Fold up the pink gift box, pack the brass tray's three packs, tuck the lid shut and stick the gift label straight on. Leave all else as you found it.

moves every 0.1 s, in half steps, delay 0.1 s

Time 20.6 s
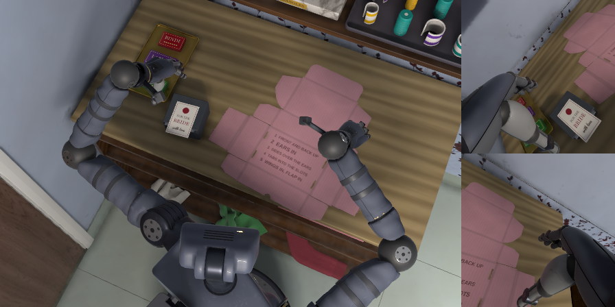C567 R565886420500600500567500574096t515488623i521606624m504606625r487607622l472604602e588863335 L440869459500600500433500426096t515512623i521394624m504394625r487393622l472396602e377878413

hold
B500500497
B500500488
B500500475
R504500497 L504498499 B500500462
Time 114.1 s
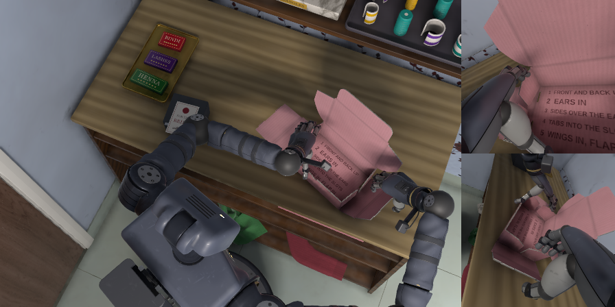C567 R596900381495600506437492577063t515508624i521585625m504586625r488587622l473587609e586869293 L546922428523597503473509404096t515537605i521371607m504369608r488369604l469376585e459899440

R566508445508500506500t500507500i500496500m500498500r500498500l499499500
R535506471t501518498i500491499m500494499
Rt499500500i500499500m500498500l500499500 Lm499509504
Rt500494500i500503500
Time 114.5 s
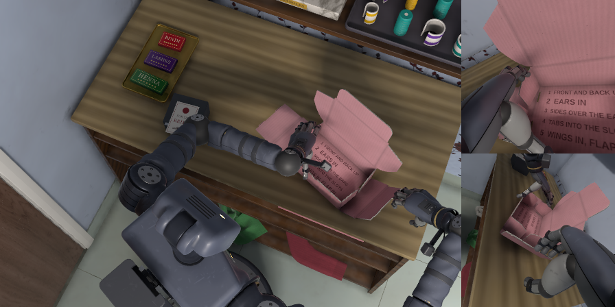C567 R606901371491599512437486576045t516520624i521578625m504582625r488584622l472586609e585870287 L546922428523597503473509404096t515536606i521371607m504369608r488369604l469376585e459900440

hold
Lm499507504
Rt500499500
R500502503 Lt501499501m499506504
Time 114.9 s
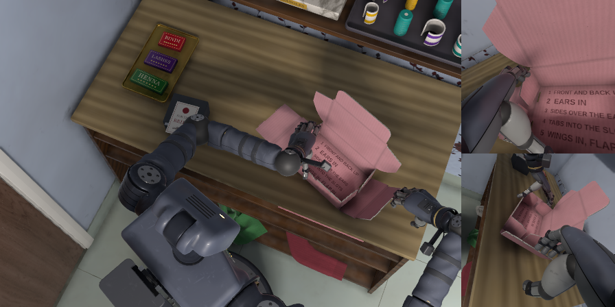C567 R606901372492599511437486576057t515511624i521583625m504583625r488584622l473585609e585870287 L546922428523597503473509404096t515536606i521371607m504371608r488369604l469376585e459900440

R499500501
Lm499506504
Lm499506504
hold
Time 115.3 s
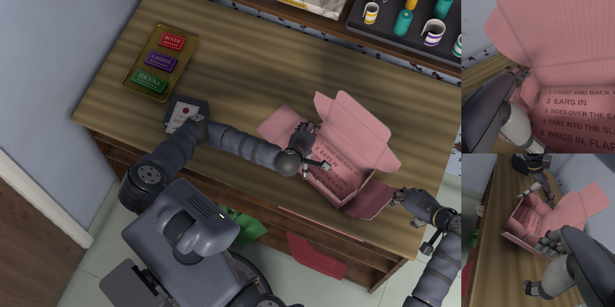C567 R606900372492599511437486576057t515511624i521583625m504583625r488584622l473585609e585870287 L546922428523597503473509404096t515536606i521371607m504370608r488369604l469376585e459900440

R503504503 Lm499506504
R504530502505498506500 Lm499506504
R507568499514496512500
R506588500520496519500 Lm499506504
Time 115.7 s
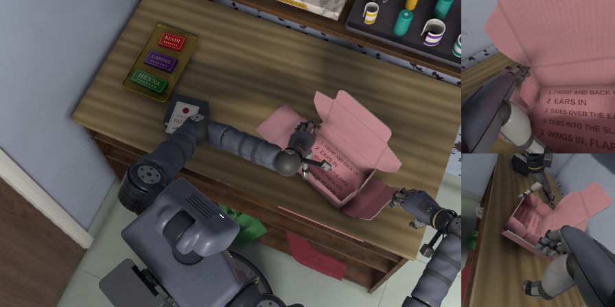C567 R606905372489598514436482575057t515511624i521583625m504583625r488584622l473585609e585871287 L546922428523597503473509404096t515536606i521371607m504370608r488369604l469376585e459900440

R500590506527498524500e485554508
R485554522526500522500e487540506
R468506540519500515500 Lm500506504
R458476549511500509500 Lt501499500
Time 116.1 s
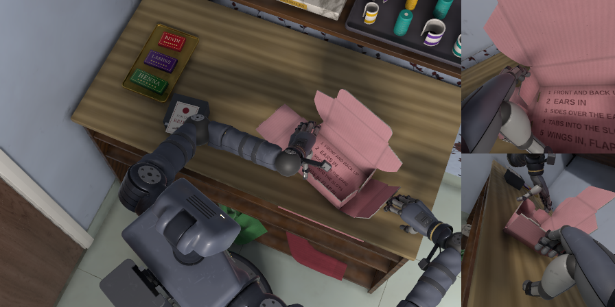C567 R603918375473591531440459569057t515511624i521583625m504583625r488584622l473585609e582882288 L546922428523597503473509404096t515536606i521371607m504369608r488369604l469376585e459900440

R454472553505500506500
R451478556 Lm499507504
R452486557
R453490559501500501500
